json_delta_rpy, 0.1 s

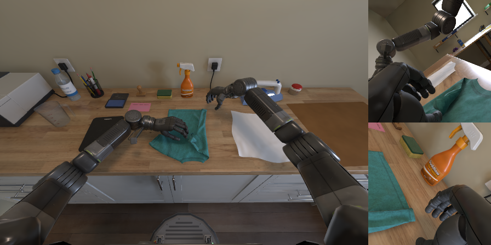R 648 -157 988, 12 8 -99, 81 57 14, 44, tips 15 17 124, 21 76 125, 4 76 125, -13 77 121, -27 79 109. L 443 12 968, -7 -67 -74, 7 74 -67, 30, tips 15 -24 124, 21 -69 126, 4 -70 125, -12 -70 122, -28 -71 109. Base. Head 0 48. Camera 72 0 1480, 67 0 -74, 0 -100 0

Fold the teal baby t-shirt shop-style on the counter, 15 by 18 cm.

{"left": {"position": {"x": 0.8, "y": 8.2, "z": 4.6}, "rotation": {"roll": 1.0, "pitch": -0.2, "yaw": 1.5}}}
